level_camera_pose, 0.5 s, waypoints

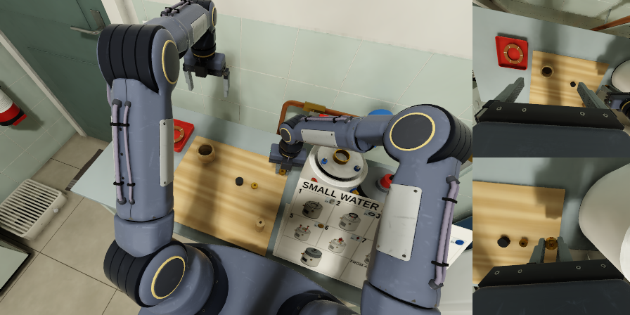R 164 712 428, 0 100 0, 98 0 -19, 25. L -90 500 607, 0 100 0, 96 0 -27, 110. Base. Head 20 56. Camera 811, 0 83 56, 100 0 0
R541678357500600500598500481025 L477625402500600500596500473110 B500500500 E500500

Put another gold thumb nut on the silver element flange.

R541653357500600500573500568011 L478625402500600500597500474110 E499500
